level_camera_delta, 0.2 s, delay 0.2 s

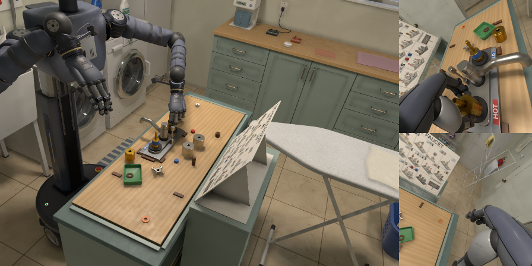R -250 515 827, 0 100 0, 83 0 -55, 96, tips 15 -12 123, 21 106 124, 4 106 125, -13 107 122, -28 104 102. L -23 840 1232, 0 100 0, -13 0 99, 33, tips 15 -23 124, 24 -71 126, 6 -70 125, -10 -43 56, -22 -42 51. Base. Camera 1774, 7 58 81, 99 -12 0

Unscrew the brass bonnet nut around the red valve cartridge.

R500500500 L500501500501411500485t503479494i498512497m501511496r500500500l500500500 B500500500
